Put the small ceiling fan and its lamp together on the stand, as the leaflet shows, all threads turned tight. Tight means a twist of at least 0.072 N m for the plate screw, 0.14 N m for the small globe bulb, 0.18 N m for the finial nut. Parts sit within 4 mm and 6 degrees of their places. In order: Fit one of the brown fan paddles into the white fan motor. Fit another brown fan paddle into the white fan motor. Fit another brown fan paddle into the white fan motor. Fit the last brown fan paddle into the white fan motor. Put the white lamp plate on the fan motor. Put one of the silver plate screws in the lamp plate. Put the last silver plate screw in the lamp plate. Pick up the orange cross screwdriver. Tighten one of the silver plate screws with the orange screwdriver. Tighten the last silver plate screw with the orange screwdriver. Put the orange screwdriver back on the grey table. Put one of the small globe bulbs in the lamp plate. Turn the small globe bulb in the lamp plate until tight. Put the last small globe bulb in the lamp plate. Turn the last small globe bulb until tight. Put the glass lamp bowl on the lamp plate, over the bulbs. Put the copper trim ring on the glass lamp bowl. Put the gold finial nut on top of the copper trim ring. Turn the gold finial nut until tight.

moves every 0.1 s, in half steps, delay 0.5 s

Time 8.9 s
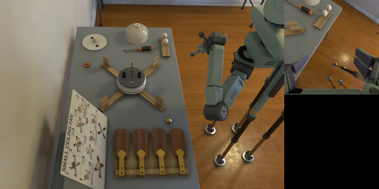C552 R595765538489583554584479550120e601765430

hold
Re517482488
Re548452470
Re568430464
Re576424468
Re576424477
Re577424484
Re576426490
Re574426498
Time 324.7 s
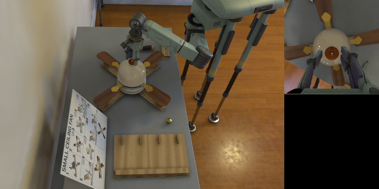C552 R496760510492599494440500580054e582731489

R556512403487464523500
R559532395488462521500
R563548393489458517500e591546500
R563558397495458511500e577548502
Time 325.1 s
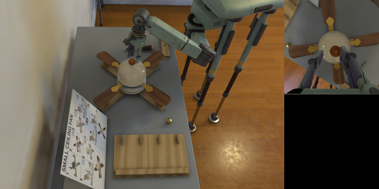C552 R499752506487599491436499577048e585727490

R560564403499462506500e563544504
R560570403506462501500e547540503
R560572409511462496500e535540501
R560576413516464494500
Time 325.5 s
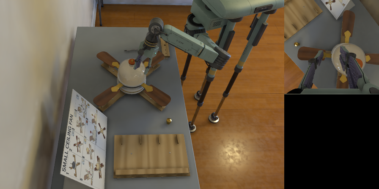C552 R511755485477595477418493557048e605732489

R562580421521464493500
R570584434526466488500
R574582449527468486500
R572576466526472488500e516522503
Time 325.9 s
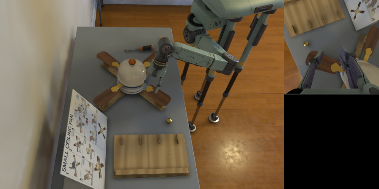C552 R524769464481594473405490531048e619741490

R562560481521480493500e517500506
R545542490514486494500e514492507
R527522495509492495500
R512510499
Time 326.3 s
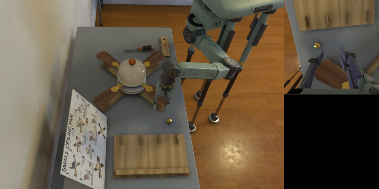C552 R538787448493599486400494504048e623749489

hold
hold
R498504499
R500510500
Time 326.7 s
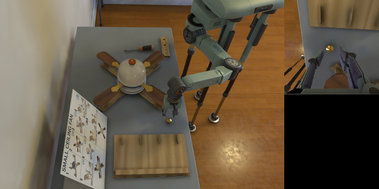C552 R549798444500600499401500490048e626751490

R499518502
R499524502
R500530500497498501500
R500532500
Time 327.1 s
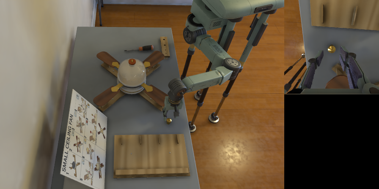C552 R550799444500600501401500489048e626752491

R500530500
R500526500
R500518500
R500510500
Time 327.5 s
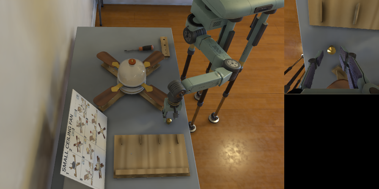C552 R550803444500600500401500489048e626753490

hold
hold
R500500500500500500475
hold
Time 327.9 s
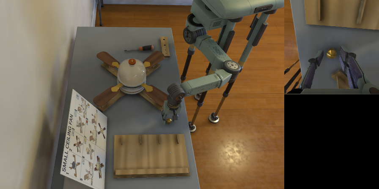C552 R550809444500600499401500488048e627756491

hold
hold
hold
hold
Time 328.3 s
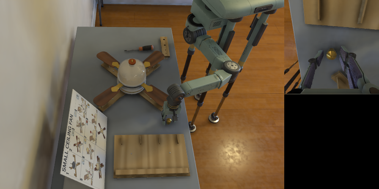C552 R550810444500600499401500488048e627757491

R500498500
R500494500
R500488500
R500476500
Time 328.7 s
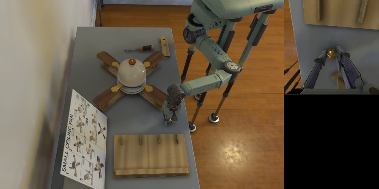C552 R550810444500600499401500488027e627757491

R500466500
R500458500
R500456500
R500462500
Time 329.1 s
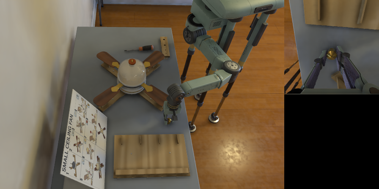C552 R550809444500600499401500488026e627757491

R500476500
R500490500
hold
hold
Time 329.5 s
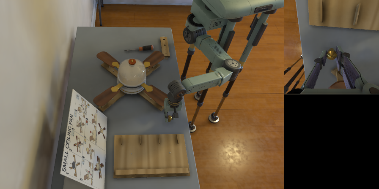C552 R550802444500600499401500488026e627754491

R492488498497498501500
R483476498491496505500
R468454502483492507500
R455438510477486511500
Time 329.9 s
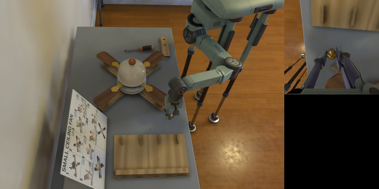C552 R550798444500600499401500488026e627751491

R444422524474484516500
R438418541475484519500
R436420560480484519500e493466505
R437424574486484520500e489470504
R438430583493486519500
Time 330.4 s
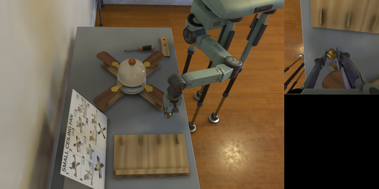C552 R546793444497600493401496485026e626748491

R438436588499486515500
R435438593506486512500
R437442594512486508500
R439448595519486502500
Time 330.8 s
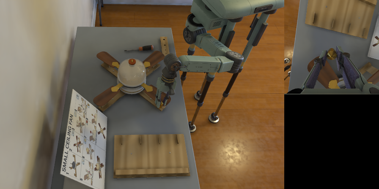C552 R534776453487596475405480475026e626740493

R438454597524484496500
R436464600526484488500
R436476600528484484500
R442486592524484483500e398472509
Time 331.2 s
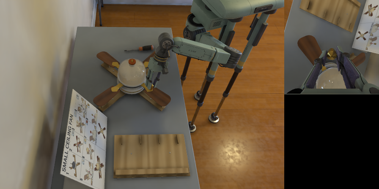C552 R520761471479593470411469466026e619731493

R452496577522486482500
R468502553516492485500
R479504534511494492500
R490502515504496495500
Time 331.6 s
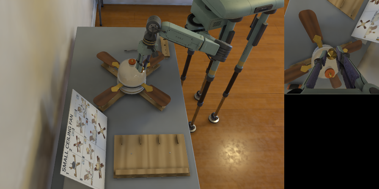C552 R507752492484597483415478452026e602721494

hold
R500500500
hold
hold
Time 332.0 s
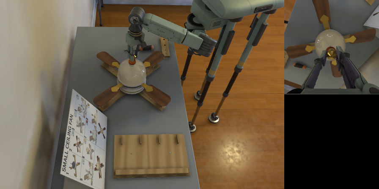C552 R497750509498600498419497442026e583716496

R501502498
R501506498
R501510498502502501500
R501510498
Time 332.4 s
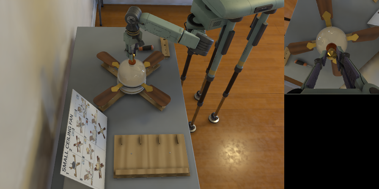C552 R496750511500600500420500440026e581716496

R500510500
R500510500
R500512500
R500512500
R500510500
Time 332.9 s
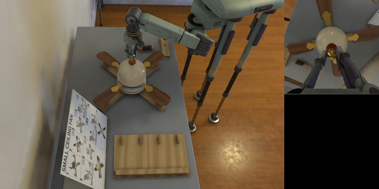C552 R496752511500600500420500441026e581717496

R500506500
R500500500
hold
hold
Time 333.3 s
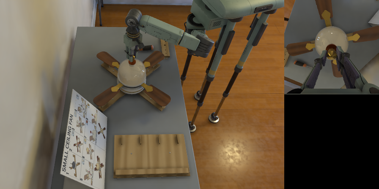C552 R496754510500600500419500441026e582718495

hold
hold
hold
R502500501500528500500
R502500501498560499500
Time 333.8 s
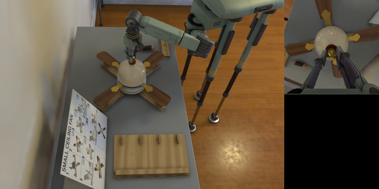C552 R496755510500600500419500441026e582718495

R502500501498588499500
R502500501500606500500
R500500500501614498500
R500500500501616498500e488522492
R502500501501616498500
R502500501501614498500e500500500
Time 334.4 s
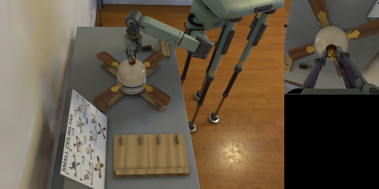C552 R496755510500600500409500458026e581720494

R502500501501614498500e502496501
R502500501498616499500e505492503
R502500501498616499500e498502499
R502500501501618498500e502498501
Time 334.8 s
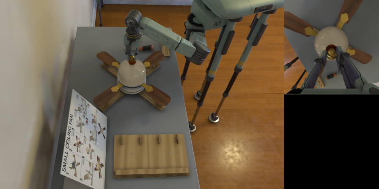C552 R496755510500600500407500537026e578726491

R502500501499616497500e496504500
R502500501498618499500e499498502
R502500501500616500500e502496501
R502500501501614498500e502496501
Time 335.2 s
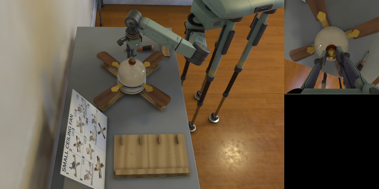C552 R496755510500600500464500593026e578727491

R502500501499616497500e500500500
R502500501498614499500e500500500
R502500501501614498500e500502500
R502500501501614498500e500502500
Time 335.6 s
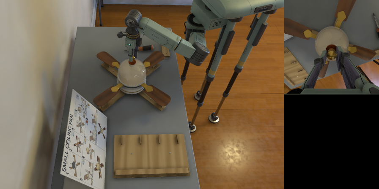C552 R496755510500600500548500588026e578727491

R502500501500614500500e504494502
R502500501498616499500e500500500
R502500501498616499500e500498500
R503500499501614498500e498502499
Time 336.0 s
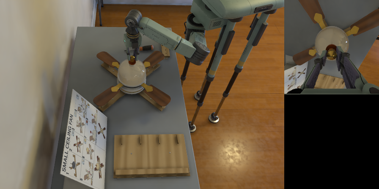C552 R496755511500600500599500513026e578727491

R503500499501596498500
R502500501499576497500
R502500501498544499500
R502500501500516500500
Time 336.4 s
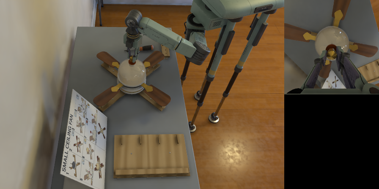C552 R496755511499600500582500443026e578727491

hold
hold
R502500501500486500510
R502500501500466500509
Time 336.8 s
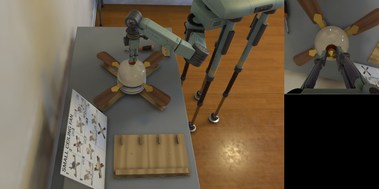C552 R496755510500600500526500403026e577729491

R500500500500432500500
R498500499500404500500
R500500500500392500500e519458516
R500500500500388500500
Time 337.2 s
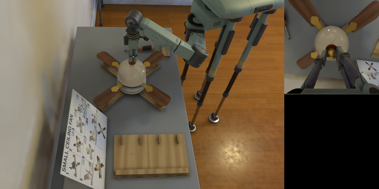C552 R496755510500600500518500402026e576730490

R500500500502386501500
R498500499502388501500e507482508
R500500500500388500500e503492504
R500500500499390502500e500500500
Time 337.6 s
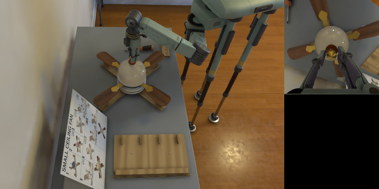C552 R496755511500600499559500419035e578726492

R500500500499384502500e499506497
R500500500500388500500e500500500
R498500499500388500500e498502499
R498498499500386500500e503494504
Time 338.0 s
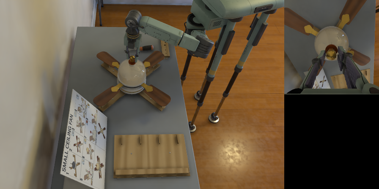C552 R496755510500600500599500490035e581718495

R500500500500384500500e502500501
R501500498500386500500e504498502
R500500500499388502500e501502498
R500500500499388502500e501504498
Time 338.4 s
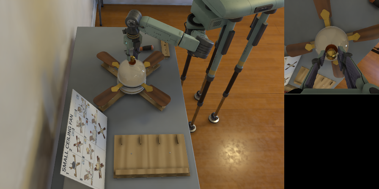C552 R496755511500600500576500565035e581718495

R502500501500388500500e502498501
R501500498500388500500e499504497
R500500500500386500500e501502498
R500500500500386500500e501502498
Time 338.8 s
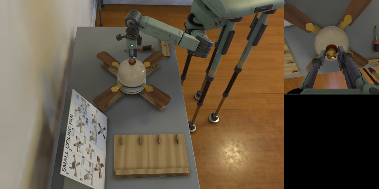C552 R496755510500600500502500600035e581718495

R500500500500388500500e503494504
R500500500500384500500e504498502
R502500501500388500500e501504498
R500500500500390500500e502498501
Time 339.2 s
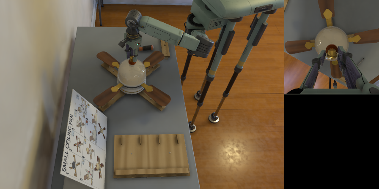C552 R496755510500600500428500570035e581718495

R500500500500406500500
R500500500500430500488
R500500500500472500500
R500500500500518500500e497514492
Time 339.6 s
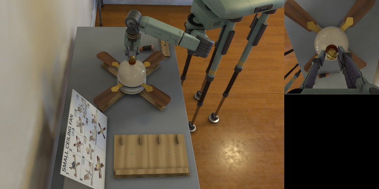C552 R496755510500600500400500494035e582718495

R500500500500564500500
R502500501500598500500
R502500501500614500500
R502500501500616500500
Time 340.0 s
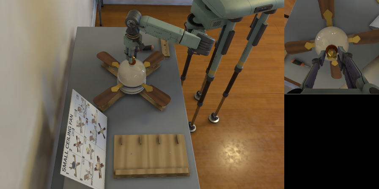C552 R496755510500600500426500432035e583715497

R502500501500618500500
R502500501501618498500e492518494
R502500501501616498500e495510497
R502500501501616498500e500500500
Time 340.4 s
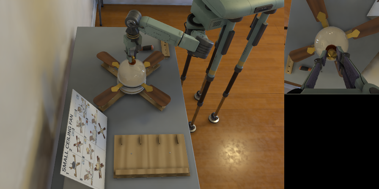C552 R496755510500600500406500465026e581720494

R502500501501618498500e496504498
R502500501500616500500e502496501
R502500501500618500500
R502500501498616499500e500498500
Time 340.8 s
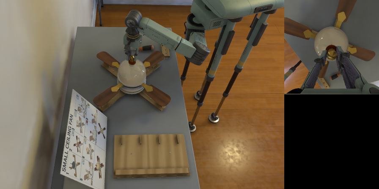C552 R496755510500600500411500546026e578726491

R502500501499616497500e503490504
R503500499499616497500e501494503
R503500499500618500500e500500500
R503500499500618500500e500500500
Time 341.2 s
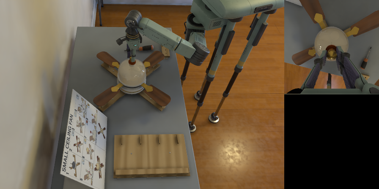C552 R495755510500600500476500597026e578727491

R503500499498614499500e500500500
R503500499498616499500e500500500
R503500499501616498500e504494502
R503500499501616498500e500500500
